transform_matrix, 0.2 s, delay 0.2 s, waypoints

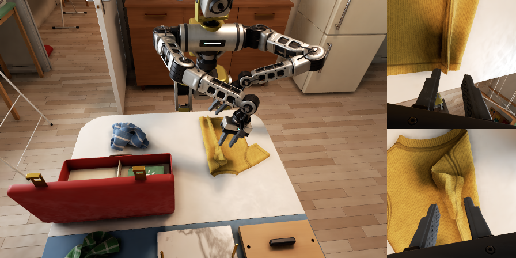R 505 13 77, 0 -30 -95, 0 -95 30, 36. L 277 3 67, 0 -60 -80, 0 -80 60, 31. Base. Camera 1215 -224 841, -72 10 -68, 11 99 3
right matrix: 1.000 0.003 -0.003 0.505 0.002 -0.953 -0.303 0.013 -0.004 0.303 -0.953 0.077; gripper: 0.036
left matrix: 1.000 0.003 -0.001 0.277 0.001 -0.803 -0.596 0.003 -0.003 0.596 -0.803 0.067; gripper: 0.031
base: 0.000 0.000 0.000

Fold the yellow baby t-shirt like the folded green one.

right matrix: 1.000 0.003 -0.005 0.505 0.001 -0.973 -0.231 0.012 -0.006 0.231 -0.973 0.105
left matrix: 1.000 0.003 -0.002 0.277 0.002 -0.855 -0.519 0.016 -0.003 0.519 -0.855 0.090
